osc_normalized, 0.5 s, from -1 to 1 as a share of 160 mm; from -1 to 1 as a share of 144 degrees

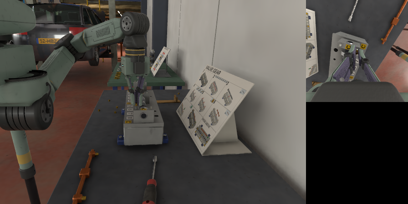R 534 108 194, 0 0 -100, -95 -31 0, 6. Base. Camera 538 -560 418, 8 94 -33, 100 -8 2

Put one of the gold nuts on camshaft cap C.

[-0.002, -0.001, -0.079, 0.000, 0.000, 0.000, 1.00, 0.000, 0.000, 0.000]
